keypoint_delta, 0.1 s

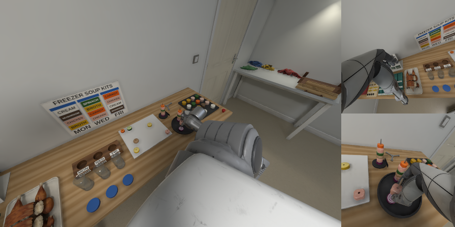R 91 662 607, -30 96 -1, -2 0 100, 16, tips 15 28 134, 16 72 135, 7 48 68, -11 47 60. L -422 129 30, 0 100 0, 86 0 -51, 104, tips 9 10 133, 25 -112 135, 6 -113 135, -11 -113 131. Base. Head -59 43. Camera 765, 0 68 73, 100 0 0

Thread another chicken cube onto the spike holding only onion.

R500537499499501516500500486t499511497i501489497m500499500r500499500 L500500500 B500500500
